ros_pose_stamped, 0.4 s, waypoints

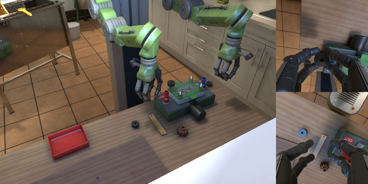R 482 -182 995, 0 1 -100, -41 91 0, 35, tips 18 -25 146, 18 25 146, -18 25 146, -18 -25 146. L 551 156 1018, 1 0 -100, 14 -99 0, 8, tips 19 11 145, 18 -13 146, -18 -12 146, -18 11 145. Base. Camera 1087 -517 1548, -71 34 -61, 45 89 -3
right_pose: {position: {x: 0.4817, y: -0.1816, z: 0.9951}, orientation: {x: -0.209, y: 0.978, z: 0.003, w: 0.000}}
right_gripper: {position: 0.0345}
right_thumb: {thumb_x: 0.0182, thumb_y: -0.0254, thumb_z: 0.1463}
right_index: {index_x: 0.0184, index_y: 0.0251, index_z: 0.1465}
right_middle: {middle_x: -0.0184, middle_y: 0.0252, middle_z: 0.1464}
right_ring: {ring_x: -0.0184, ring_y: -0.0254, ring_z: 0.1462}
left_pose: {position: {x: 0.5510, y: 0.1558, z: 1.0185}, orientation: {x: -0.997, y: -0.071, z: -0.006, w: 0.002}}
left_gripper: {position: 0.0078}
left_thumb: {thumb_x: 0.0187, thumb_y: 0.0113, thumb_z: 0.1451}
left_index: {index_x: 0.0184, index_y: -0.0125, index_z: 0.1457}
left_middle: {middle_x: -0.0184, middle_y: -0.0117, middle_z: 0.1455}
left_ring: {ring_x: -0.0184, ring_y: 0.0114, ring_z: 0.1453}
base: {forward: 0.0000, left: 0.0000, turn_left: 0.000}

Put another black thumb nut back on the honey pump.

right_pose: {position: {x: 0.4949, y: -0.2442, z: 0.9301}, orientation: {x: -0.337, y: 0.942, z: -0.001, w: 0.001}}
right_thumb: {thumb_x: 0.0184, thumb_y: -0.0258, thumb_z: 0.1470}
right_index: {index_x: 0.0184, index_y: 0.0257, index_z: 0.1464}
right_middle: {middle_x: -0.0184, middle_y: 0.0253, middle_z: 0.1464}
right_ring: {ring_x: -0.0184, ring_y: -0.0256, ring_z: 0.1461}
left_pose: {position: {x: 0.5127, y: 0.0799, z: 1.0335}, orientation: {x: -1.000, y: -0.002, z: -0.003, w: 0.000}}
left_gripper: {position: 0.0000}
left_thumb: {thumb_x: 0.0181, thumb_y: 0.0053, thumb_z: 0.1432}
left_index: {index_x: 0.0194, index_y: -0.0036, index_z: 0.1425}
left_middle: {middle_x: -0.0184, middle_y: -0.0018, middle_z: 0.1416}
left_ring: {ring_x: -0.0184, ring_y: 0.0022, ring_z: 0.1413}
base: {forward: 0.0000, left: -0.0006, turn_left: 0.000}
